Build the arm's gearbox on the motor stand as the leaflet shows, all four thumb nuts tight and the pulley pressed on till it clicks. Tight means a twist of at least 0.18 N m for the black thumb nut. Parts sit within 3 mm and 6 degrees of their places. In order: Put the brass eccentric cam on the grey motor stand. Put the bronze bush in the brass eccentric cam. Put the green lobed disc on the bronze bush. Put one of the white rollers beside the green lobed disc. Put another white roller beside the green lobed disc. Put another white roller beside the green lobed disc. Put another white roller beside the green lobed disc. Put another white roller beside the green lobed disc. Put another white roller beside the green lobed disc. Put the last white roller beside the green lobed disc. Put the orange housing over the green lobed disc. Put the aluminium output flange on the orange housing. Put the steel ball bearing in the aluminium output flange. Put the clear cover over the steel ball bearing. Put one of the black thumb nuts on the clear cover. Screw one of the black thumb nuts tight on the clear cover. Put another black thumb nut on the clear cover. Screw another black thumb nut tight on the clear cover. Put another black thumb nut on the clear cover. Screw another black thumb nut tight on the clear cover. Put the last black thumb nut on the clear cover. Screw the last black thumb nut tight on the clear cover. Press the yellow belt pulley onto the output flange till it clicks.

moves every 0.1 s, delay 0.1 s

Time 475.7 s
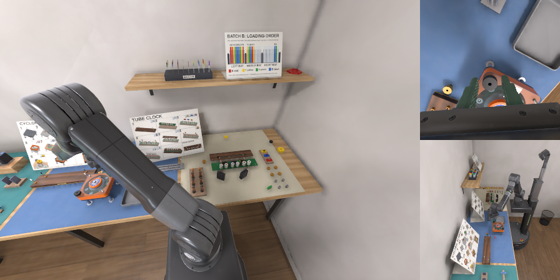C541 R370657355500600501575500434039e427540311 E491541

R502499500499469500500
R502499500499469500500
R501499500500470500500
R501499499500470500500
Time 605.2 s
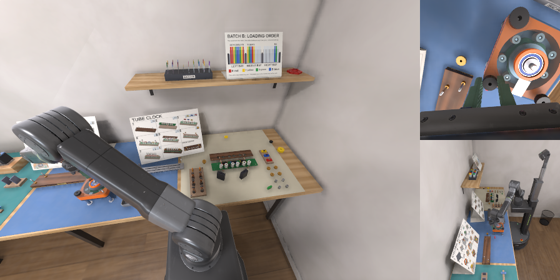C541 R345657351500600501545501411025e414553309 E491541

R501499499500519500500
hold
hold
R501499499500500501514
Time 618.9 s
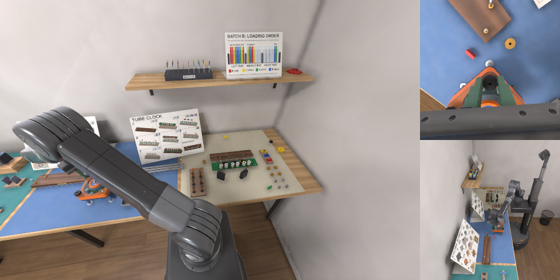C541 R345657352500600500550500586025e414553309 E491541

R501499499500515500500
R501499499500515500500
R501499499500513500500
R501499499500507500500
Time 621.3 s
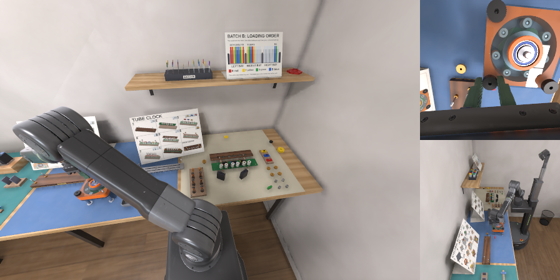C541 R345657351501600500524500403025e414553309 E491541

hold
R501499499500500500514
hold
hold
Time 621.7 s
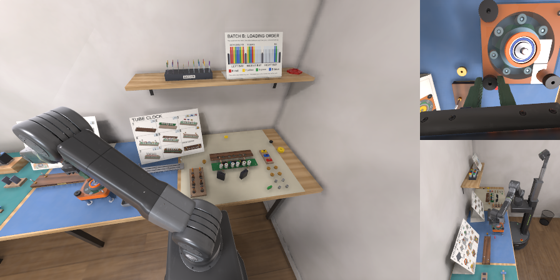C541 R345657351501600501522500402025e414553309 E491541

hold
hold
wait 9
R501499500500496500500
R501499500500485500500
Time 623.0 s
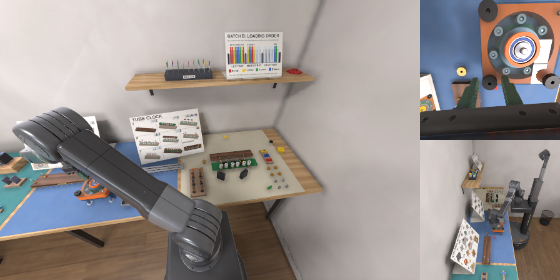C541 R345657351501600501523500403039e414553309 E491541

R501499500500474500500
R502499500500470500500
R502499499500470500500
R501499499500470500500
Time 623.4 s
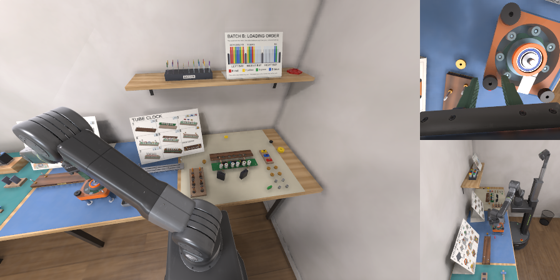C541 R345657351501600501557500418039e414553309 E491541

R501499500500470500500
R501499500500470500500
R502499500500469500500
R501499499500469500500
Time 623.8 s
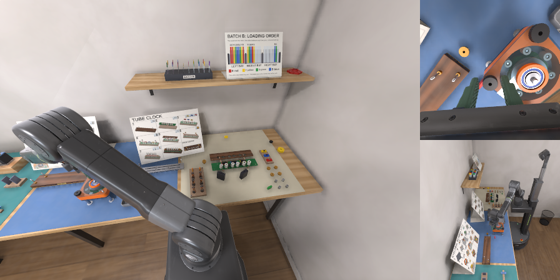C541 R345657352500600501588500452039e414553309 E491541

R501499499500470500500
R501499499500470500500
R501499500499470500500
R501499500499470500500
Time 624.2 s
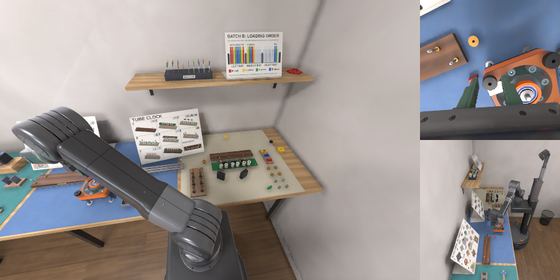C541 R345657352500600501600500497039e414553309 E491541

R501499500500470500500
R501499499500470500500
R501499499500470500500
R501499499500470500500
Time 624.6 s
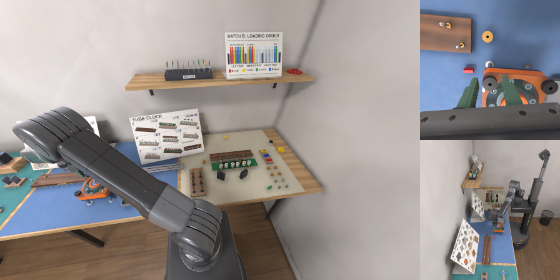C541 R345657352500600500591500542039e414553309 E491541

R501499499500469500500
R501499499500469500500
R501499500500470500500
R501499500500470500500
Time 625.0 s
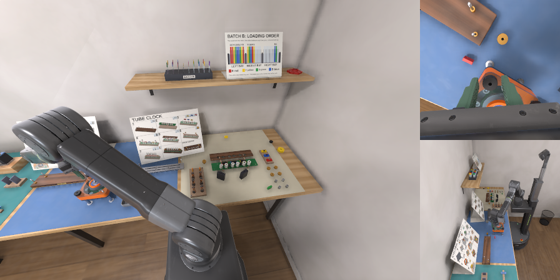C541 R344657352500600500562500579039e414553309 E491541

R502499499500470500500
R502499499500470500500
R501499499500470500500
R500499500500470500500
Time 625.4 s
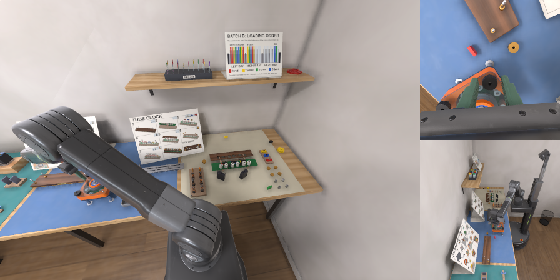C541 R345657351500600500520500598039e414553309 E491541

R501499500500470500500
R501499499500473500500
R501499499500485501500
hold
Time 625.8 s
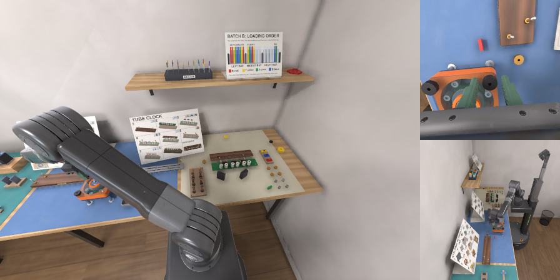C541 R344657351500600500479500598039e414553309 E491541

R501499500500500500500
hold
hold
hold
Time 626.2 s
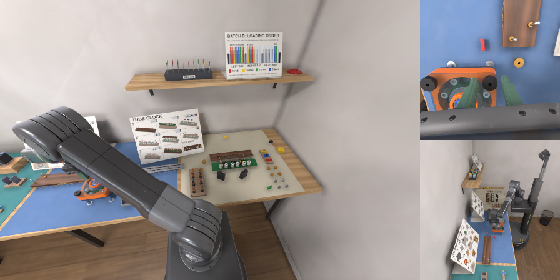C541 R344657351500600500478500598039e414553309 E491541

hold
R501499499500500500493
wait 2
R501499500500500500493
hold
R501499499500500500493
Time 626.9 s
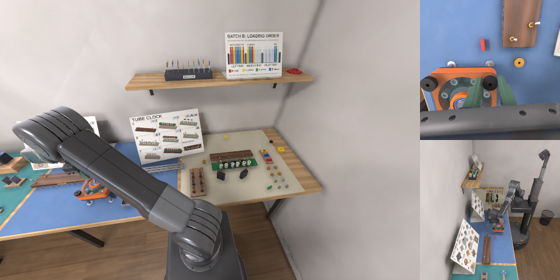C541 R344657351500600500478500598027e414553309 E491541

hold
hold
hold
R501499499500500500493
R501499500500500500504
hold
hold
hold
hold
hold
hold
hold
R501499499
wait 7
R501499500500505500500
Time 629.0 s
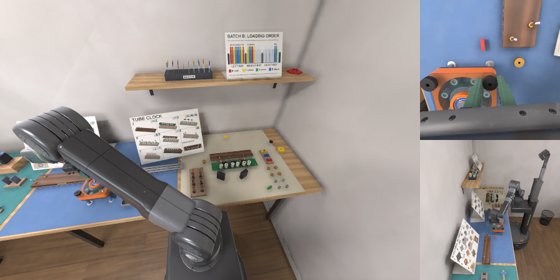C541 R344657351500600499478501598025e414553309 E491541

R501499500500520500500
R501499500500533500500
R501499500500538501500
R501499500500539501500
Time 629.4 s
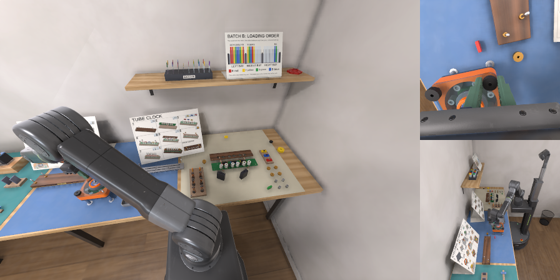C541 R344657351500600499513501599025e414553309 E491541

R501499500500539500500
R501499499500539500500
R501499499500539500500
R501499499500539500500
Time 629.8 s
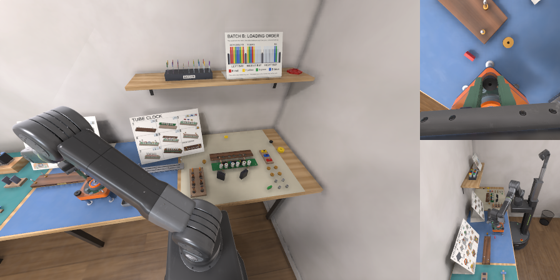C541 R344657352499600500567501575025e414553309 E491541

R501499500501540500500
R501499500501540500500
R501499499500539500500
R501499499500539500500
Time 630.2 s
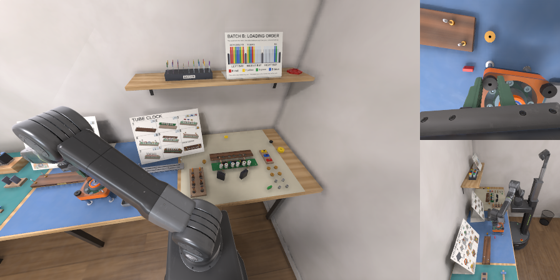C541 R345657352500600501597500524025e414553309 E491541

R501499499500539500500
R501499499500539500500
R501499499500539500500
R502499499500539500500
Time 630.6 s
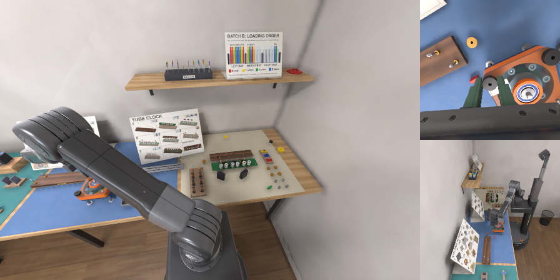C541 R345657352500600501594500465025e414553309 E491541

R502499499500539500500
R502499499500539500500
R501499499500539500500
R501499499500539500500
